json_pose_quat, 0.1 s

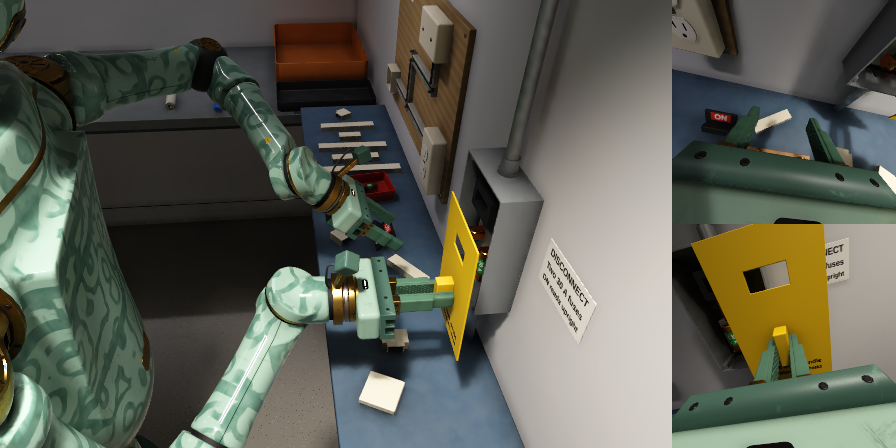R 555 -72 187, 98 -20 3, -20 -98 0, 15. L 568 155 119, 78 -14 -61, -17 -98 0, 66. Base. Camera 275 -526 700, 21 76 -61, 96 -26 1
{"right": {"position": [0.555, -0.072, 0.187], "rotation": [0.072, 0.694, -0.073, 0.713], "gripper": 0.015}, "left": {"position": [0.568, 0.155, 0.119], "rotation": [0.039, 0.894, -0.078, 0.440], "gripper": 0.066}, "base": [0.000, 0.000, 0.000]}

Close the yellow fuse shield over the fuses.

{"right": {"position": [0.566, -0.032, 0.201], "rotation": [0.074, 0.691, -0.077, 0.715], "gripper": 0.000}, "left": {"position": [0.564, 0.201, 0.103], "rotation": [0.034, 0.927, -0.080, 0.366]}}
